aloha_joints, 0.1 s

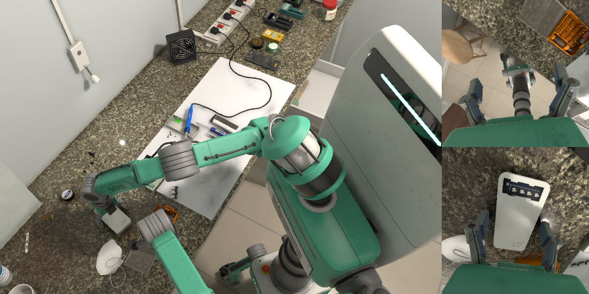R joints 113 -14 -29 69 40 -56 34, 636 -326 246, 0 0 -100, -87 -50 0, 88. L joints 113 2 79 82 114 85 -104, 472 -48 418, 0 0 -100, 0 -100 0, 116. Torso joints 235. Base. Camera 420 352 1522, -17 -54 -83, -94 33 -2
[1.974, 0.039, 1.387, 1.426, 1.992, 1.476, -1.811, 1.00, 1.979, -0.236, -0.511, 1.196, 0.701, -0.971, 0.601, 0.76, 0.235, 0.000, 0.000, 0.000]

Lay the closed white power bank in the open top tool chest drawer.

[1.974, 0.038, 1.387, 1.426, 1.991, 1.476, -1.811, 1.00, 1.979, -0.236, -0.512, 1.196, 0.701, -0.971, 0.601, 0.54, 0.235, 0.000, 0.000, 0.000]
